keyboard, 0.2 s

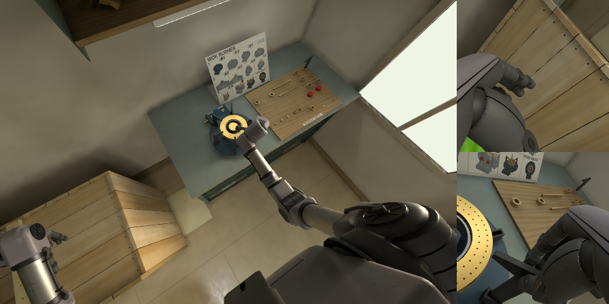R 142 781 429, 2 100 4, 38 -4 92, 2, tips 15 37 124, 21 54 125, 5 53 125, -12 43 55, -28 41 51. L -577 650 -118, 10 81 -57, 56 -52 -65, 96, tips 15 12 123, 26 -105 124, 5 -106 125, -16 -106 122, -40 -102 103. Base. Camera 943, 0 93 36, 100 0 0

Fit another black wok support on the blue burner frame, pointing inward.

R> a1 r1 x2
